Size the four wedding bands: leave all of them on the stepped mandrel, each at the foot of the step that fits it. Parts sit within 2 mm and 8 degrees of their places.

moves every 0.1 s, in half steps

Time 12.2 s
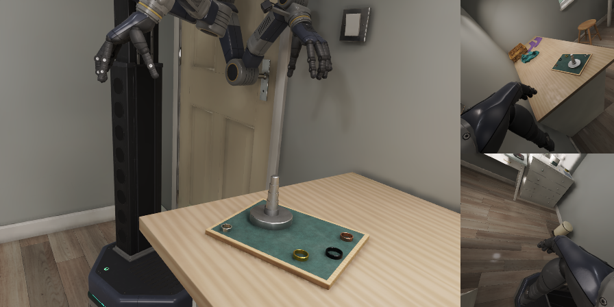C517 R444520456512599490401511491096t515488623i521606624m504606625r487607622l472604602e485482539 L549516499496599490459507591096t515512623i521394624m504394625r487393622l472396602e510523570

R498500501 L498498501
B503498500
B512492500
B523483500
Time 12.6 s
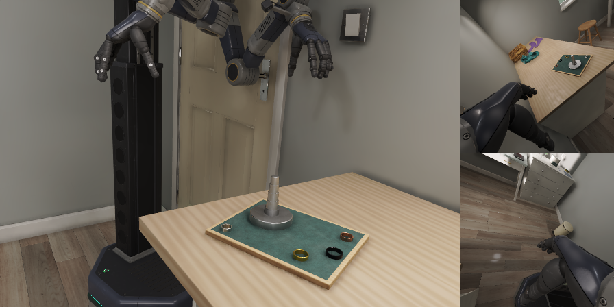C517 R444519454512599489401511491096t515488623i521606624m504606625r487607622l472604602e486482537 L550515497496599490459508591096t515512623i521394624m504394625r487393622l472396602e511523568

B534476500
B542470500
B547466499
B548465499
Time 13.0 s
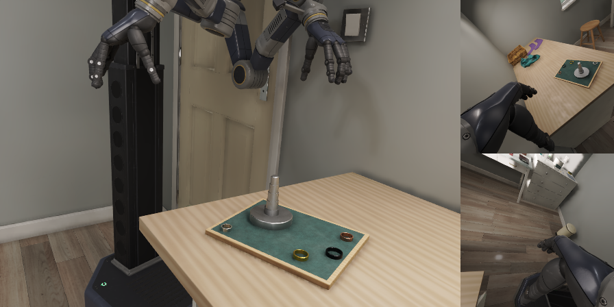C517 R450520430512599490401511491096t515488623i521606624m504606625r487607622l472604602e491482515 L555516472496599490459507591096t515512623i521394624m504394625r487393622l472396602e516522547

B547467500
B543470500
B536474500
R498496506 L498498506 B527481500
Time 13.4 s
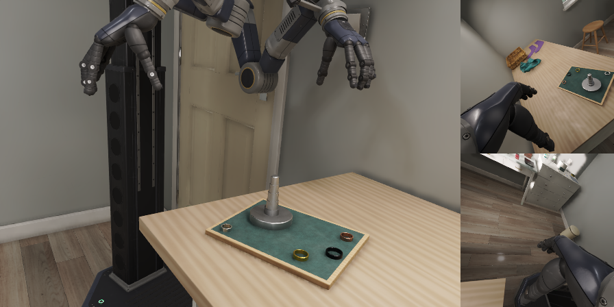C517 R455520408512599490401511491096t515488623i521606624m504606625r487607622l472604602e496482493 L560516451496599491459507591096t515512623i521394624m504394625r487393622l472396602e521523525

B517488500
hold
hold
hold
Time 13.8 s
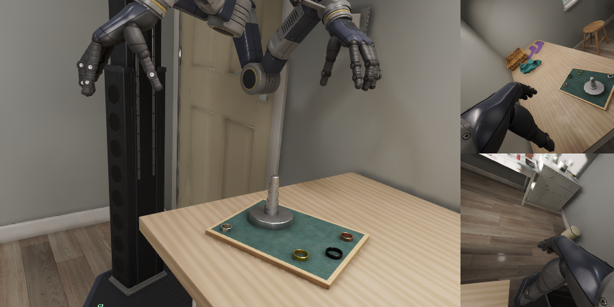C517 R455520405512599490401511491096t515488623i521606624m504606625r487607622l472604602e497482488 L561516448496599491459507591096t515512623i521394624m504394625r487393622l472396602e522523520

hold
hold
hold
hold
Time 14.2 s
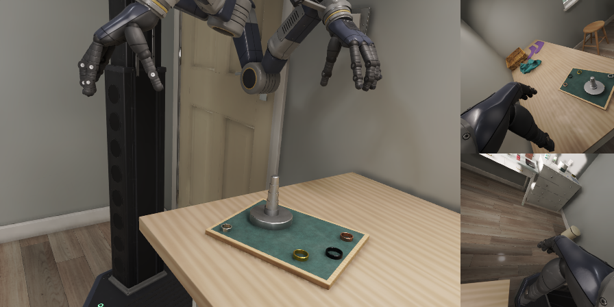C517 R456520405512599490401511491096t515488623i521606624m504606625r487607622l472604602e497482488 L561516448496599490459507591096t515512623i521394624m504394625r487393622l472396602e522522520

hold
hold
hold
hold
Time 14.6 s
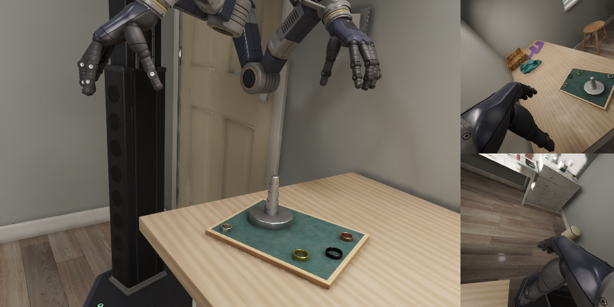C517 R455520406512599490401511491096t515488623i521606624m504606625r487607622l472604602e497482488 L561516448496599490459507591096t515512623i521394624m504394625r487393622l472396602e522523520

Ri499500500m500490500r500497501
Ri497500500m500466493r500476499l501488505
Ri495500500m501445471r501442481l504457504
Ri495500500m502452457r502441455l507438480
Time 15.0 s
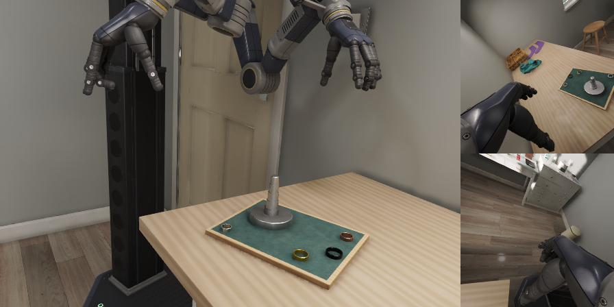C517 R455520406512599490401511491084t515488623i518605624m505569616r487576619l473586609e497482488 L561516448496599490459507591096t515512623i521394624m504394625r487393622l472396602e522523520

Rm501475462r502464451l505451456
Rr501490469l503480458
Rm501498493
Rm501499495r501500498l501501494
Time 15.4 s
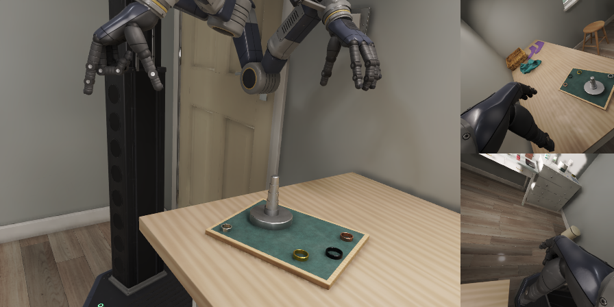C517 R455520406512599490401511491072t515488623i515605624m506543578r490539571l479539563e497482488 L561516448496599490459507591096t515512623i521394624m504394625r487393622l472396602e522523520

Rr501500498l501500498
Rl500500498
Rr500500498l500500498
Rr500500498
R500500500t500505502i500490502r500501497
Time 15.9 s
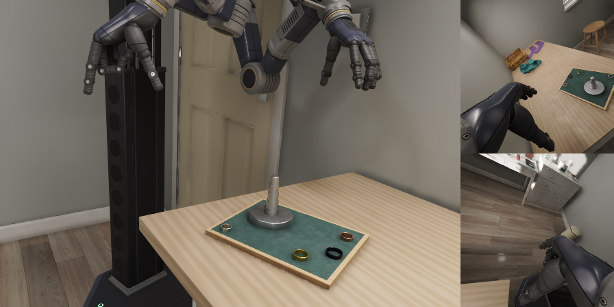C517 R455520406512599490401511491071t515488623i515605624m507543574r490539568l479539560e497482488 L561516448496599490459507591096t515512623i521394624m504394625r487393622l472396602e522523520

R511502497500498500500t500512501i500483498
R525508493498492499500i500484496
R546514486496484499500t500511499i500487488
R564520481495478496500t500510494i501488485
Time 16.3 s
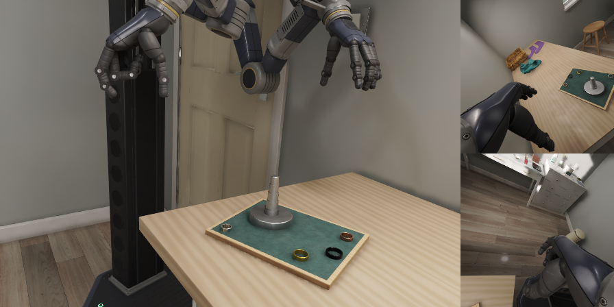C517 R463522403513599489402511483045t515503624i515582616m507543574r490540566l479539560e497484490 L561516448496599490459507591096t515512623i521394624m504394625r487393622l472396602e522523520

R577526478495470496500t500512487i501490488e493508519
R580528475493466496500t501511484i501497494
R575528478493464496500t501511488i501498499
R566526480493464496500t499501501i500496500l500501499
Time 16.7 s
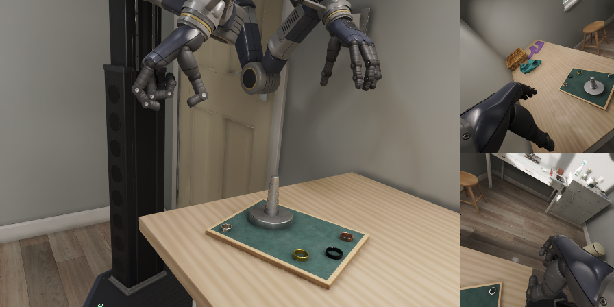C517 R480528398518598489410512458027t517517608i517575607m507543574r490540566l479539560e494487493 L561516448496599490459507591096t515512623i521394624m504394625r487393622l472396602e522523520

R564526481493464496500t499505503i501490498m500500498r500500498l500501498
R562526480491464495500t500502498i500499500m500501500r499500500l500501500e492514506
R560526480491464495500t501501495r500500501l500500501
R557526481493464496500m500500501r500500501
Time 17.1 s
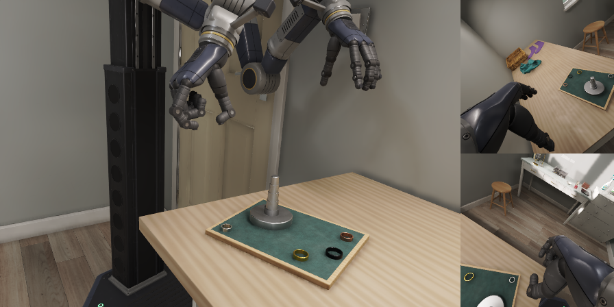C517 R495534393524596489425511434025t516519607i517572607m507544574r490540566l479539560e492490495 L561516448496599490459507591096t515512623i521394624m504394625r487393622l472396602e522523519

R555528483493464496500t500502498
R556528481493464496500t500505499i501495499m500500499r500500499l500500499
R556528481493464496500t500502500i500499500m499500500r499500500l501500500
R557528481491464495500t500502500i500497500m500500499r500500499l500500499e495514488
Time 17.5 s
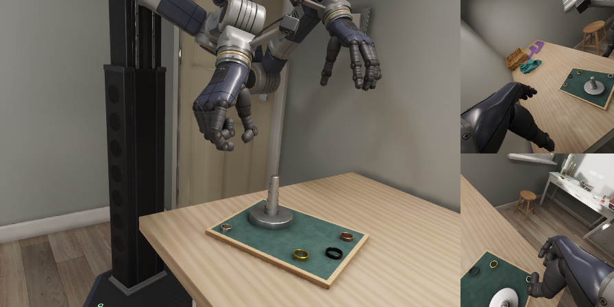C517 R508541389529595491447509416020t516522606i517571607m506544574r490540566l479539560e491495493 L561516448496599490459507591096t515512623i521394624m504394625r487393622l472396602e522523519

R557532481491464495500t500499500i499503500m500500501r500500501l500499500
R559534482493464496500
R562536480493464496500
R565540477491464495500i500501500l501500500
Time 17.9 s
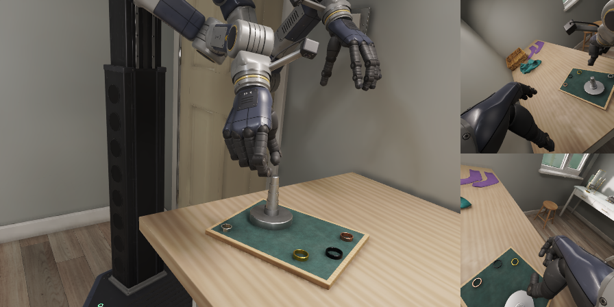C517 R522549384533594495472505404022t516521606i517573607m506544575r490540566l478538560e489499489 L561516448496599490459507591096t515512623i521394624m504394625r487393622l472396602e522523520

R570546474491464495500
R574552475493466496500e500514450
R573556477495474496500
R569558478497482497500
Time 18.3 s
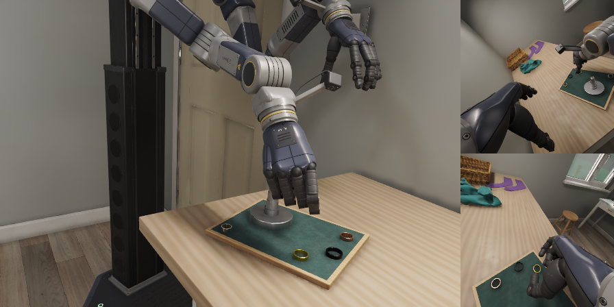C517 R538561379536593499494501400022t516521606i517573607m506544575r490540567l479539560e489502479 L561516448496599490459507591096t515512623i521394624m504394625r487393622l472396602e522523520

R555556483
R541552487499498498500
R527544491
R514534496
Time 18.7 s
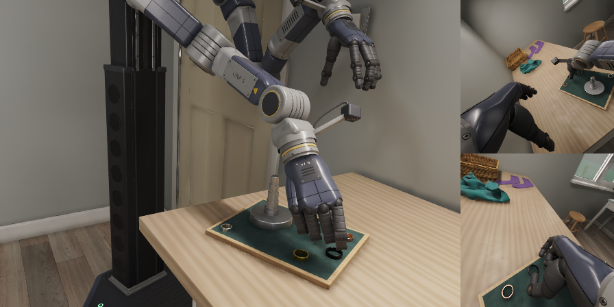C517 R547572376537593499497500400022t516521606i517573607m506544575r490540567l479539560e488504468 L561516448496599490459507591096t515512623i521394624m504394625r487393622l472396602e522523520

R506524500
R502514501
hold
hold
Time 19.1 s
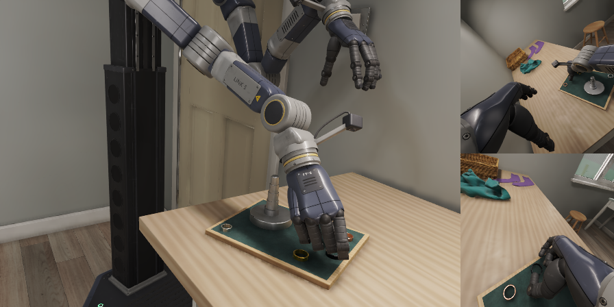C517 R548575376537593499496500400022t516521606i517573607m506544575r490540567l479539560e487505466 L561516448496599490459507591096t515512623i521394624m504394625r487393622l472396602e522523520

hold
R498498501
R496500501
R496502501
R494506500
R496508501
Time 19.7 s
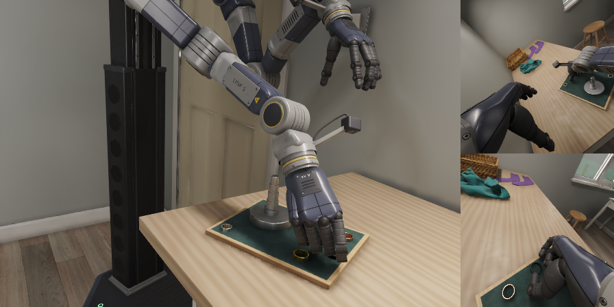C517 R547576376537593499496500400022t516521606i517573607m506544575r490540567l479539560e486505465 L561516448496599490459507591096t515512623i521394624m504394625r487393622l472396602e522523520

R498508501
R498508501
R498510501
R498510501
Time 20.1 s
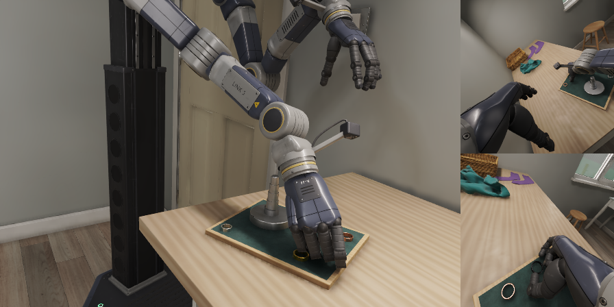C517 R547578376537593499496500400022t516521606i517573607m506544575r490540567l479539560e486506464 L561516448496599490459507591096t515512623i521394624m504394625r487393622l472396602e522523520

R498510501
R498508501
R498498501t500500501i500500501
hold
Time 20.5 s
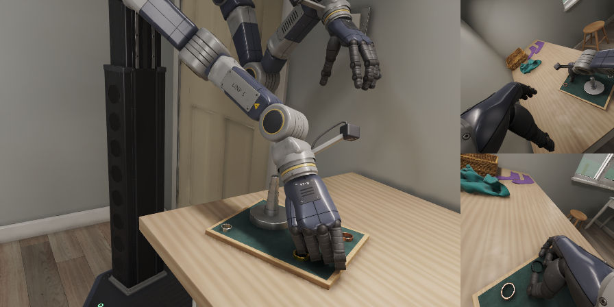C517 R547579376537593499496500400023t516521606i517573607m506544575r490540567l479539560e485507463 L561516448496599490459507591096t515512623i521394624m504394625r487393622l472396602e522523520

R498498501
hold
hold
hold
R497498503t500505500i500495500
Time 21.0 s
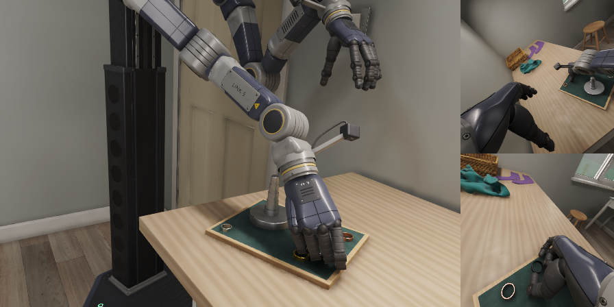C517 R547579376537593499497500400022t517521607i517573608m506544575r490540567l479539560e485507464 L561516448496599490459507591096t515512623i521394624m504394625r487393622l472396602e522523520

R496496505
Rt501504500i501495500
Rt501502500i501495500
Ri501495500
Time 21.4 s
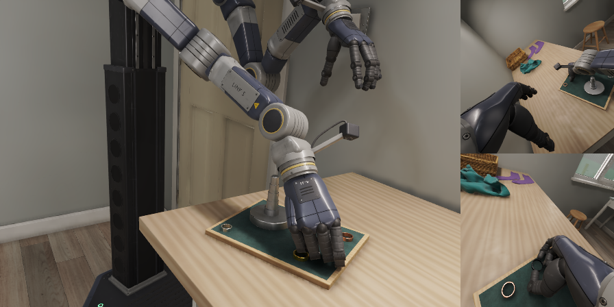C517 R547579376537593499496500400014t517526607i518567608m506544575r490540567l479539560e485507464 L561516448496599490459507591096t515512623i521394624m504394625r487393622l472396602e522523520

Rt500502500i500495500
Rt500499499i500499499r500500499
Rt500503498i501497498m500500498r500500498l500501499
Rt500506497i501494497m500500497r500500497l500500497
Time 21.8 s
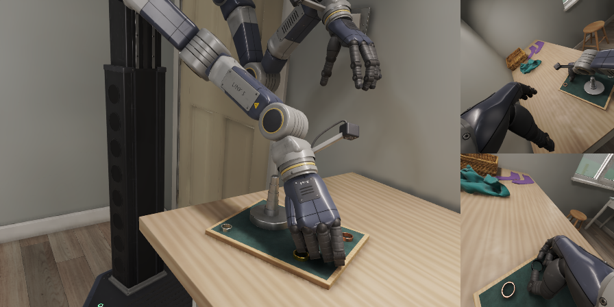C517 R547579376537593499496500400013t518527606i518564607m506544573r490540565l479539559e485507464 L561516448496599490459507591096t515512623i521394624m504394625r487393622l472396602e522523520

Rt500507498m500500497r500500497
Rt500505498m500500497r500500497l501500497
Rt499501499i500496499m500500497r500500497
Ri501496498m500500497r500500497l501501498
